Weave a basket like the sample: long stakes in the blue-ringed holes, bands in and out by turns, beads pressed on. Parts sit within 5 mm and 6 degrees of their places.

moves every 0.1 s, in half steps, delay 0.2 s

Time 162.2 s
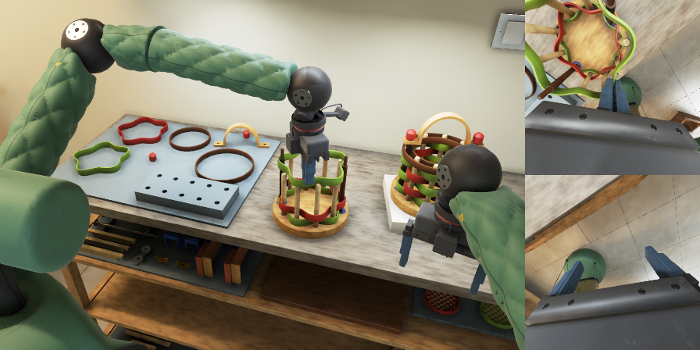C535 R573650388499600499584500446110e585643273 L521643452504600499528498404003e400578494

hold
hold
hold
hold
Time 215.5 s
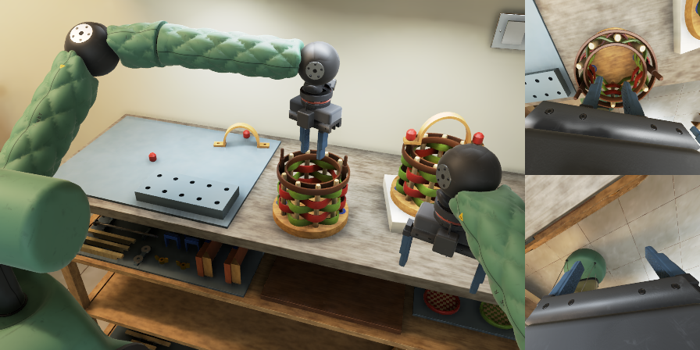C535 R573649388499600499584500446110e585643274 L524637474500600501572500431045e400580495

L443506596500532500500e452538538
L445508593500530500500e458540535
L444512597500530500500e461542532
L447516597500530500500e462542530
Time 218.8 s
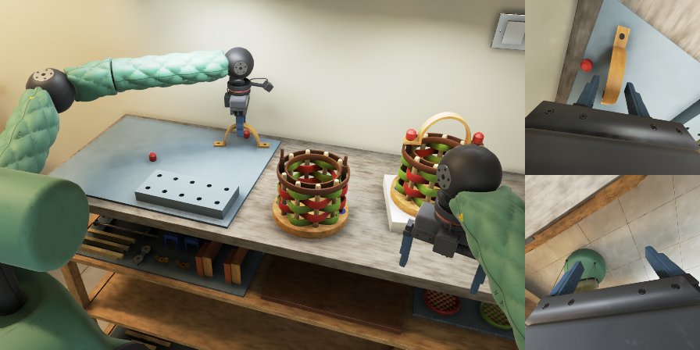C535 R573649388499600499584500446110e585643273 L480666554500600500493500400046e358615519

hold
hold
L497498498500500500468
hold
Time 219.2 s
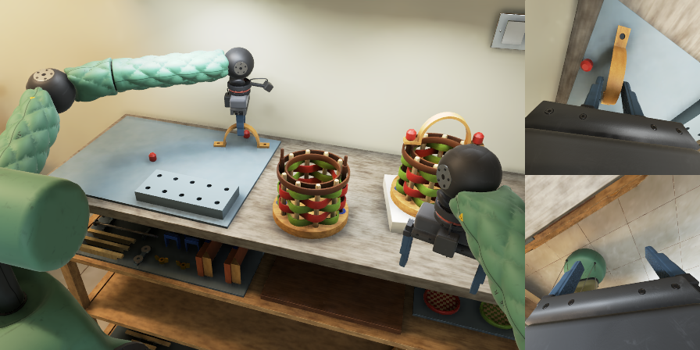C535 R573650388499600499584500446110e585643273 L480666554500600500492500400023e358616520

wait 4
L498482499e514494497
L499464497e515486495
L507446481501502498500e520480494
L518442461e526478493
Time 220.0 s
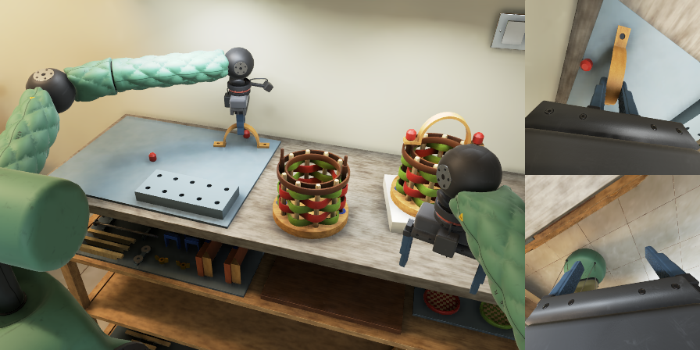C535 R573650388499600499584500446110e585643273 L480666554500600500492500400021e358615519

L533440438500504500500e540474490
L542442420500504500500e545472489
L546444411500506500500e548474488
L546444411500506500500e552472486
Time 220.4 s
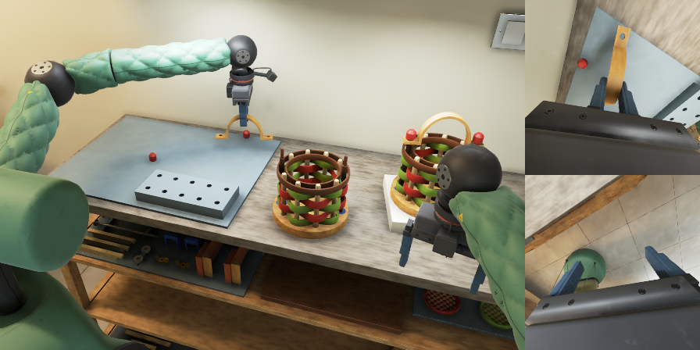C535 R573649388499600499584500446110e585643273 L484655547500600501491501400021e361609517

L546442411498506499500e556470484
L546444411498504499500e557470482
L546444411500504500500e558470480
L546444411500506500500e562470478
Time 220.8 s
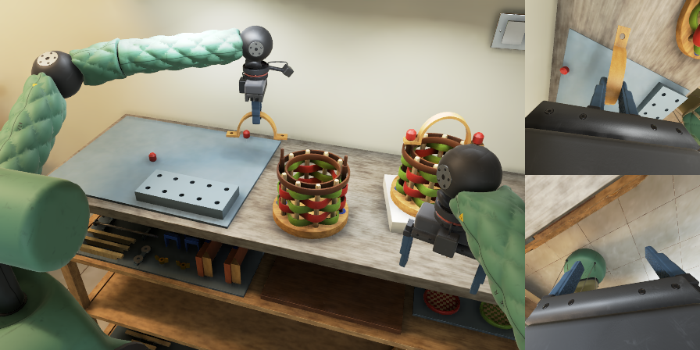C535 R573649388499600499584500446110e585643273 L494644528500600501487501401021e368602514

L547444409500506500500e563470476
L547446409500506500500e567472474
L547452409e568474472
L548458407498504499500e567476470
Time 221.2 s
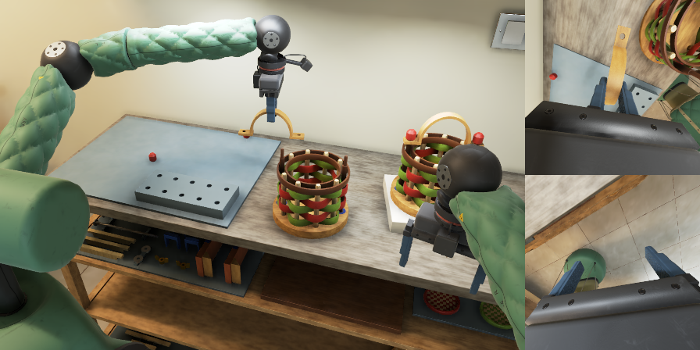C535 R573650388499600499584500446110e585643273 L504633510500600501483501401021e378594509

L550456404499506497500e570476469
L549460406501506498500e571478467
L549460406500506500500e573478464
L547464409500506500500e573480461
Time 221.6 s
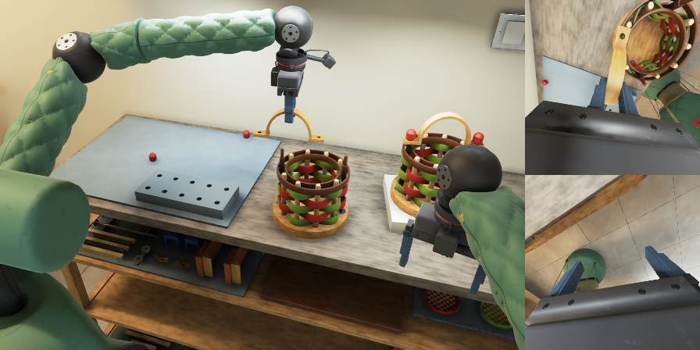C535 R573650388499600499584500446110e585643273 L515624491500600501480501402021e390587503

L536480430e557490470
L523496453498502499500e541502484
L509506479
L500508493
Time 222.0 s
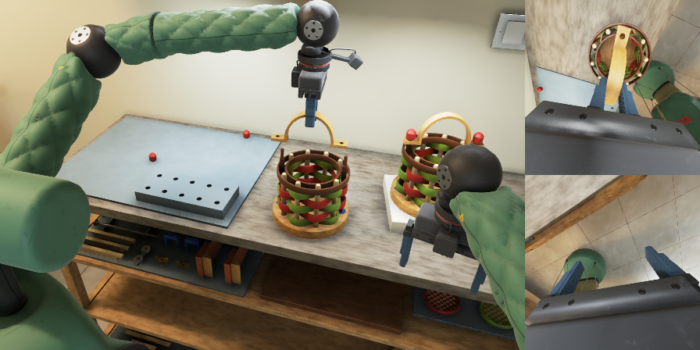C535 R573650388499600499584500446110e585643273 L525618473500600501476501403021e401582496

L496506500
hold
hold
hold
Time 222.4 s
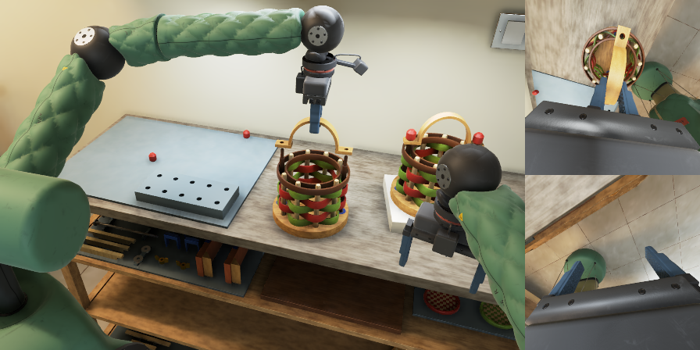C535 R573649388499600499584500446110e585643273 L526620470500600500476500403021e403583495

hold
L496502500
L496506500
L497508501500502500500
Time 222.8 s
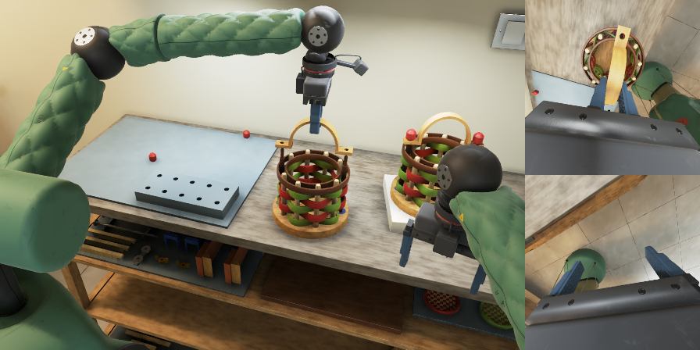C535 R573649388499600499584500446110e585643273 L526620470500600500476500403021e403583495

L497508501
L497508498
L497508498
L497506498
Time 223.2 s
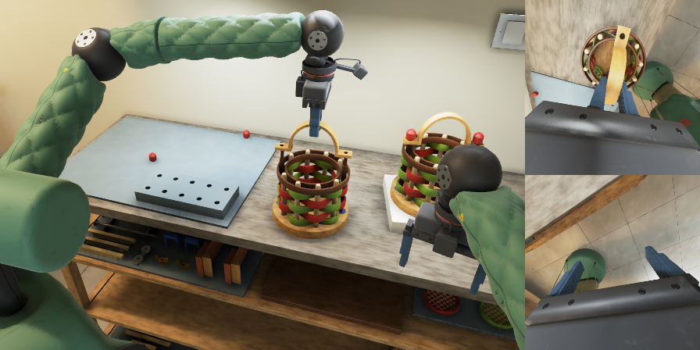C535 R573650388499600499584500446110e585643273 L526622470500600500475500403021e403584496

L497508501
L497508501
L497508501
L497506498
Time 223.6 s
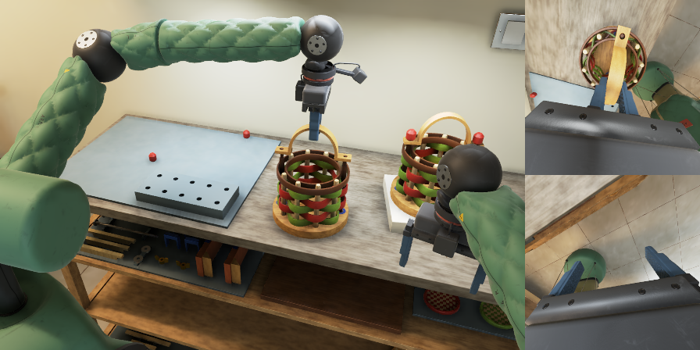C535 R573649388499600499584500446110e585643273 L526624470500600500475500403021e403585497

L497508498
L498508499
L497508501e511506498
L496506500
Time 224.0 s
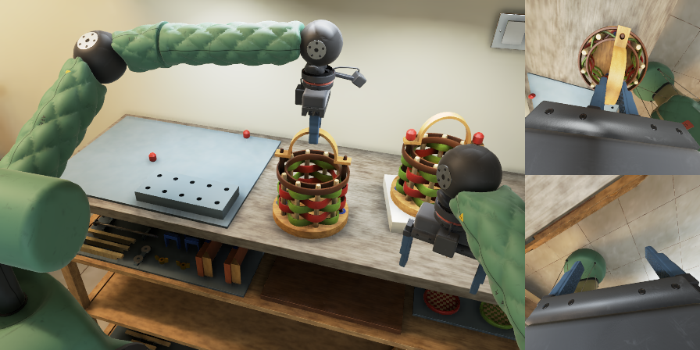C535 R573649388499600499584500446110e585643273 L526627470500600500475500403021e403586498

L496502500501500498515
hold
L498498499500500500500
hold
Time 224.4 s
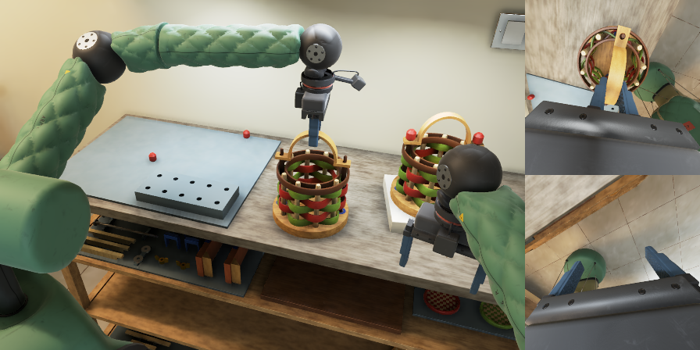C535 R573649388499600499584500446110e585643273 L526628470501600501475501403022e402586498

hold
hold
hold
hold
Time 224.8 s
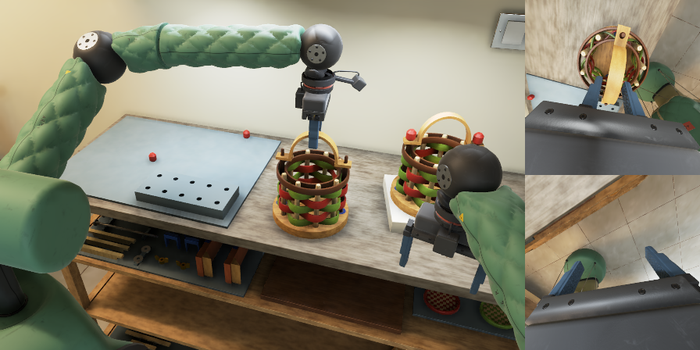C535 R573650388499600499584500446110e585643273 L526628470500600500475500403036e403586497

hold
L496480500
L496462500
L494440501500498500500
L494430506500496500500e512478482
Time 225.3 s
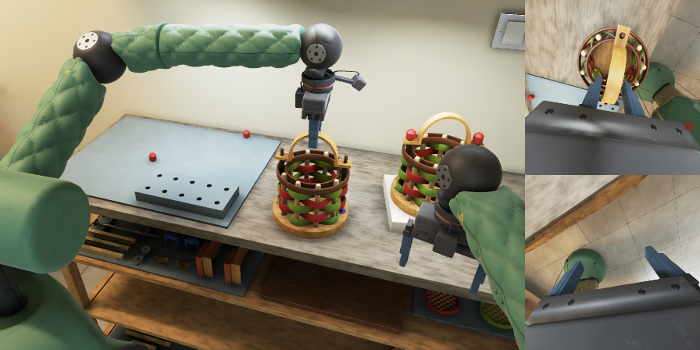C535 R573650388499600499584500446110e585643273 L526627470500600500475500403036e403586497

L489442521501490498500
L481468537501484498510
L471496560501474498500
L466514575501466498500e471512519
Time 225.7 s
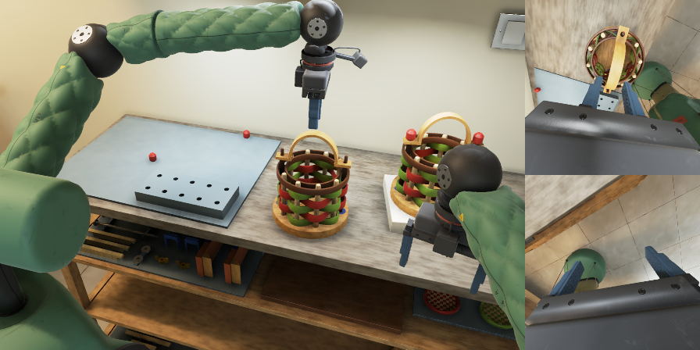C535 R573649388499600499584500446110e585643273 L525615472500600501478501402036e402581495

L460530584501462498500e464516522
L459538585501460498500e463520524
L459544585501462498500e464524527
L459546585502462497500e467526526
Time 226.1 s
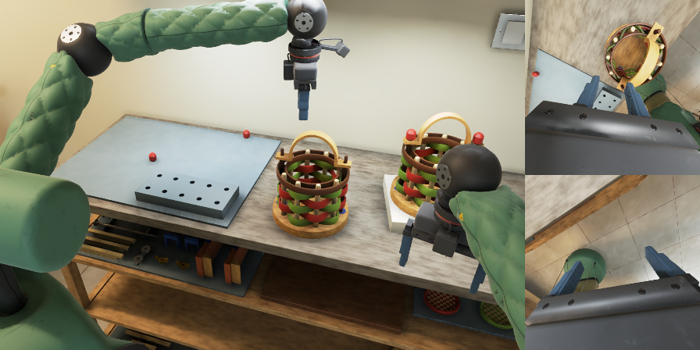C535 R573650388499600499584500446110e585643273 L519618486501600501500501400046e393582498

L460546584502462497500e468528524
L460548584501460498500e470530524
L460548584501462498500e474528521
L460548584502462497500e475526520
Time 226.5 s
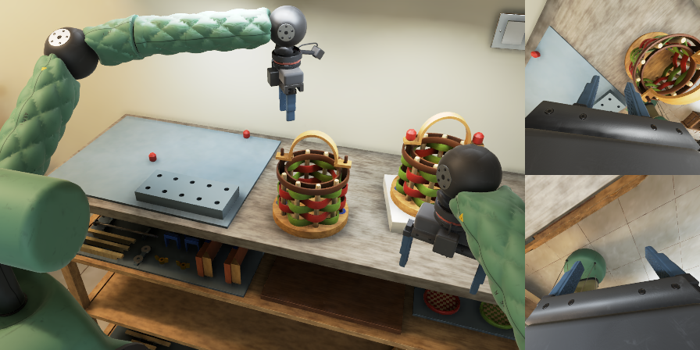C535 R573650388499600499584500446110e585643273 L511628504502600503528502404046e383586504

L458548587502462497500
L460546584501462498500
L460550588501460498500
L461548587502460497500e485528516
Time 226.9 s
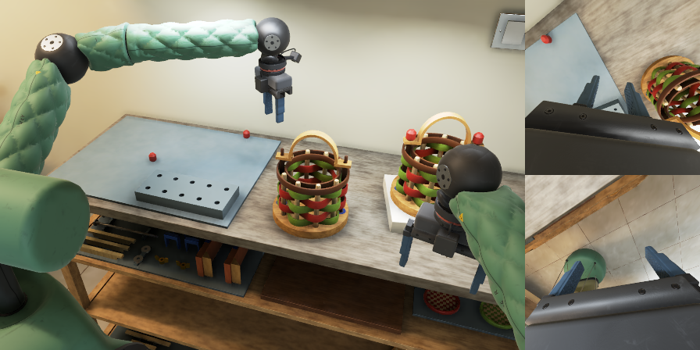C535 R573649388499600499584500446110e585643273 L504638522503600504553502415046e375591508

L459548585502462497500e486524515
L458546583502462497500e489526514
L460548584501462498500e495532516
L460548588501460498500e497534515
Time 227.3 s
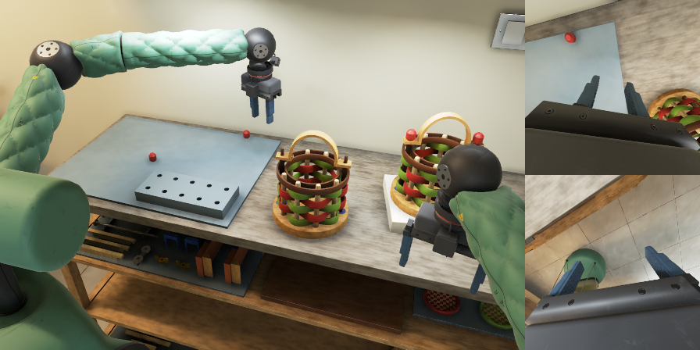C535 R573649388499600499584500446110e585643273 L496649540503600506575501433046e369596511

L460548584501462498500e500532514
L460548581504464498500
L470542561504472498500
L478536541501482498500
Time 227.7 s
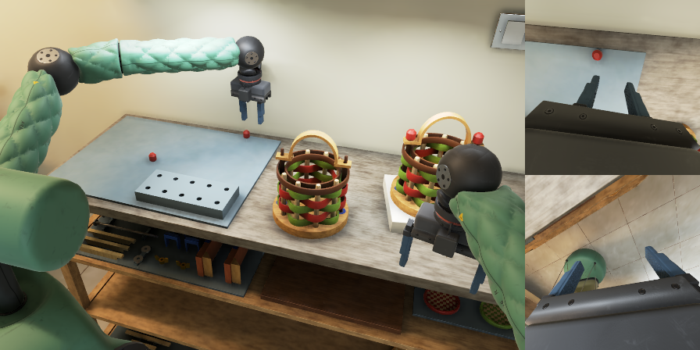C535 R573650388499600499584500446110e585643273 L488660558502600507590501456046e366601514

L490528520500490500500
L496516507
L498506499
hold
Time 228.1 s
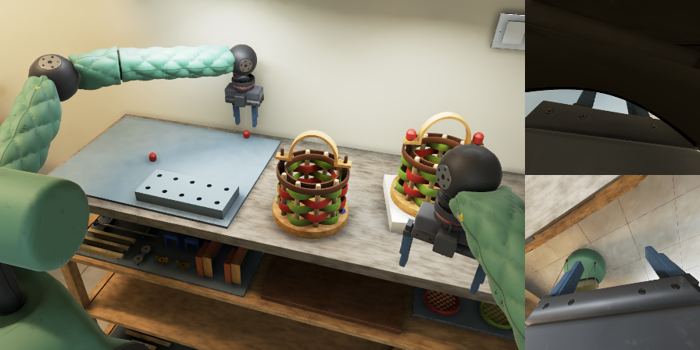C535 R573649388499600499584500446110e585643273 L484668568502600508595500470046e364605516

hold
hold
L498504499
L498514499
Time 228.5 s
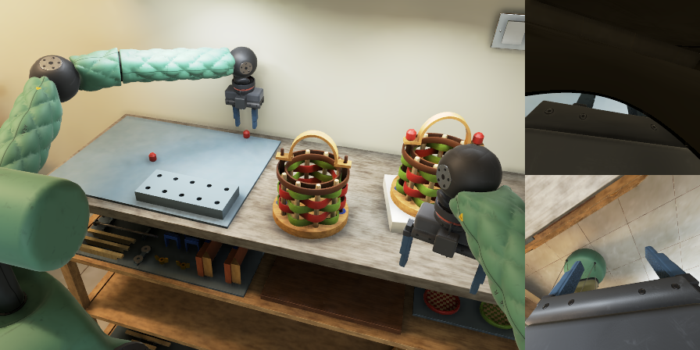C535 R573649388499600499584500446110e585643273 L484669568502600508596501471046e364606516

L497528498e516516505
L496536500e513518506
L497532498e513518506
L497522498
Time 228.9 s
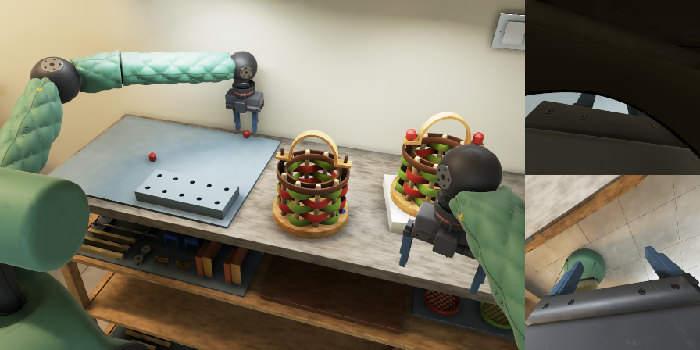C535 R573650388499600499584500446110e585643273 L484673567502600508596501471046e364607516

L497508498
L497500501
hold
L498498499501500498460
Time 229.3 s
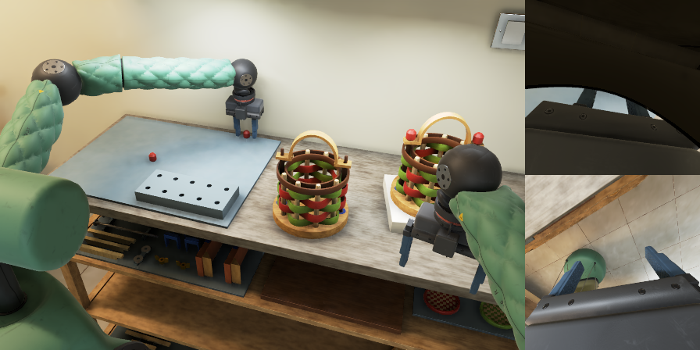C535 R573649388499600499584500446110e585643273 L483678567502600508596501471046e364609517

L498498499500500500460
L497498498500500500460
L498496499500500500468
hold
L497498501
